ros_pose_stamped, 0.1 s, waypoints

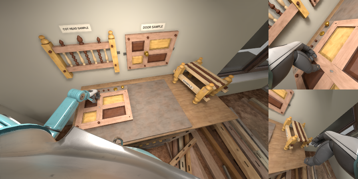R 469 -426 417, 21 -2 -98, 97 -10 21, 58, tips 15 11 125, 21 84 126, 5 84 126. L 375 444 93, -1 -1 -100, -97 -24 1, 26, tips 15 -26 124, 24 -67 125, 6 -67 125. Base. Head 19 50. Camera 92 25 703, 61 21 -77, 33 -95 0
right_pose: {position: {x: 0.4695, y: -0.4258, z: 0.4166}, orientation: {x: 0.739, y: 0.666, z: 0.070, w: 0.079}}
right_gripper: {position: 0.0583}
right_thumb: {thumb_x: 0.0155, thumb_y: 0.0106, thumb_z: 0.1245}
right_index: {index_x: 0.0213, index_y: 0.0837, index_z: 0.1256}
right_middle: {middle_x: 0.0047, middle_y: 0.0841, middle_z: 0.1258}
left_pose: {position: {x: 0.3753, y: 0.4440, z: 0.0928}, orientation: {x: 0.788, y: -0.615, z: -0.001, w: 0.006}}
left_gripper: {position: 0.0262}
left_thumb: {thumb_x: 0.0154, thumb_y: -0.0259, thumb_z: 0.1245}
left_index: {index_x: 0.0242, index_y: -0.0674, index_z: 0.1252}
left_middle: {middle_x: 0.0059, middle_y: -0.0667, middle_z: 0.1250}
base: {forward: 0.0000, left: 0.0000, turn_left: 0.000}
head: {pan: 0.333, tilt: 0.874}

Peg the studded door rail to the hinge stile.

right_pose: {position: {x: 0.4703, y: -0.4255, z: 0.4163}, orientation: {x: 0.739, y: 0.666, z: 0.069, w: 0.080}}
right_gripper: {position: 0.0585}
right_thumb: {thumb_x: 0.0155, thumb_y: 0.0108, thumb_z: 0.1245}
right_index: {index_x: 0.0213, index_y: 0.0843, index_z: 0.1256}
right_middle: {middle_x: 0.0047, middle_y: 0.0843, middle_z: 0.1258}
left_pose: {position: {x: 0.4507, y: 0.4941, z: 0.0912}, orientation: {x: 0.848, y: -0.530, z: 0.000, w: 0.003}}
left_gripper: {position: 0.0266}
left_thumb: {thumb_x: 0.0155, thumb_y: -0.0257, thumb_z: 0.1245}
left_middle: {middle_x: 0.0059, middle_y: -0.0668, middle_z: 0.1250}
head: {pan: 0.317, tilt: 0.875}
